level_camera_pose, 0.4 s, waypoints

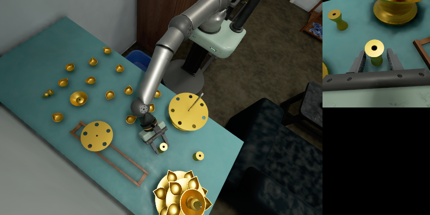R 115 761 126, 48 65 -59, -77 0 -64, 48. Camera 808, 13 91 39, 99 -15 0
R529690281548565441423500436048

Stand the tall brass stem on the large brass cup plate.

R530692281548565441423500436048
